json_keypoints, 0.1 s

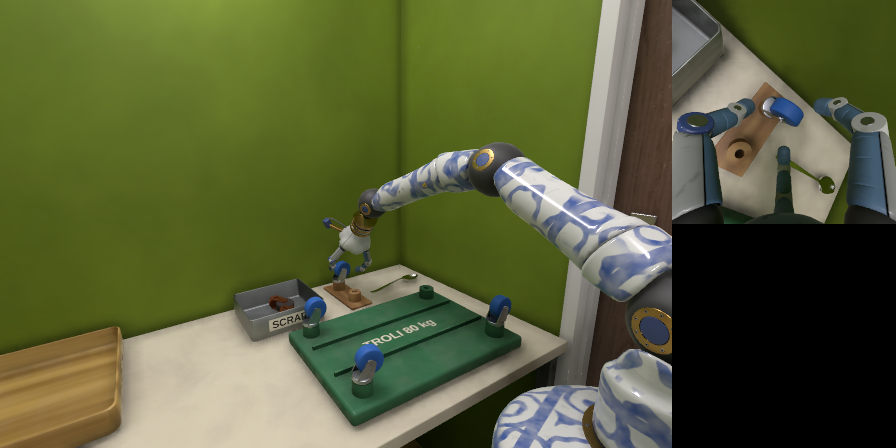R 797 -188 106, 59 -13 -79, -5 -99 13, 76, tips 0 -45 147, 40 23 146, -40 23 147. Base. Camera 63 504 486, 72 -65 -25, -68 -73 -4
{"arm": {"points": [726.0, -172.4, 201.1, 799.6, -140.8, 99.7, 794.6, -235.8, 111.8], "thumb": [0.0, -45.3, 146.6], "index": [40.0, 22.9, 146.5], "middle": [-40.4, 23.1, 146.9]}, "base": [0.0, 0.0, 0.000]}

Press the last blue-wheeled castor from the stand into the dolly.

{"arm": {"points": [740.3, -176.2, 180.8, 814.0, -154.8, 81.1, 809.8, -230.0, 90.7], "thumb": [0.0, -33.5, 146.6], "index": [29.6, 17.0, 146.4], "middle": [-30.0, 17.2, 146.9]}}
